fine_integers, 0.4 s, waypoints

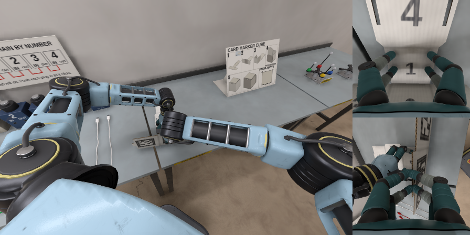R 379 222 130, 39 34 -86, -65 -56 -51, 0, tips 19 -7 128, 19 2 125, -19 8 128, -19 -2 126. L 448 278 17, 0 0 -100, 65 -76 0, 61, tips 19 39 131, 19 -39 131, -19 -39 131, -19 39 131. Base. Head 30 50. Camera 119 40 600, 56 32 -77, 50 -87 0
37950,22153,13010,-23949,10979,-3018,0,1857,-666,12805,1857,246,12468,-1857,808,12751,-1857,-173,12602,44805,27813,1725,29422,10972,-10,6147,1861,3887,13111,1857,-3881,13099,-1857,-3884,13095,-1857,3860,13133,0,0,0,5232,8723

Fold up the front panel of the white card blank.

37988,22097,12373,-23952,10990,-3004,740,1857,-1166,13039,1857,1297,12915,-1857,1510,13007,-1857,-926,12947,44783,27823,1477,29504,10961,-45,6171,1857,3898,13116,1857,-3832,13145,-1857,-3833,13145,-1857,3960,13133,4,-7,-4,5219,8724
